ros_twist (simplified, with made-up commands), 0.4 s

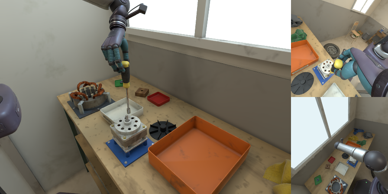R 505 -153 1151, 7 -20 -98, -88 -48 4, 25, tips 16 28 125, 23 68 125, 4 66 126, -10 40 66, -22 39 59. Base. Camera 221 -652 1360, 51 69 -51, 78 -62 -5

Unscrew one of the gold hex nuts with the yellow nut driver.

twist: {linear: {x: -0.006, y: -0.005, z: 0.000}, angular: {x: 0.00, y: 0.00, z: 1.17}}
gripper: {position: 0.010}
thumb: {thumb_x: 0.000, thumb_y: 0.000, thumb_z: 0.000}
index: {index_x: 0.000, index_y: 0.000, index_z: 0.000}
middle: {middle_x: 0.000, middle_y: 0.000, middle_z: 0.000}
ring: {ring_x: 0.000, ring_y: 0.000, ring_z: 0.000}
little: {little_x: 0.000, little_y: 0.000, little_z: 0.000}
cmd_vel: {linear: {x: 0.000, y: 0.000}, angular: {z: 0.000}}
